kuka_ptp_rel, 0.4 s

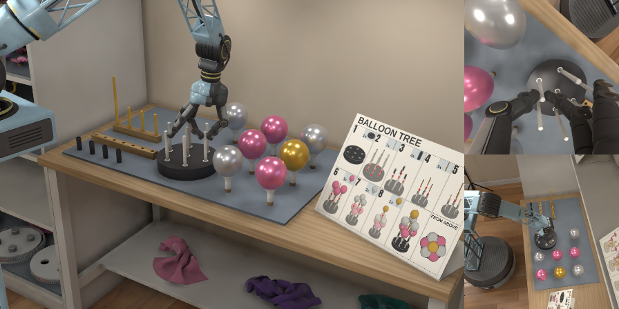R joints 29 53 29 100 -30 40 -114, 714 -70 144, -7 7 -100, -64 76 10, 6, tips 0 -15 175, 30 105 172, 0 14 178, -30 95 176. Torso joints 611. Camera -535 -1323 910, 67 61 -43, 68 -74 0

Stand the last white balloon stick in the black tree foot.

GRIP(9.3)
SET_thumb({thumb_x 0.0, thumb_y -3.8, thumb_z 0.4})
SET_middle({middle_x 0.0, middle_y 4.4, middle_z 0.1})
SET_ring({ring_x 0.0, ring_y 2.9, ring_z -1.4})
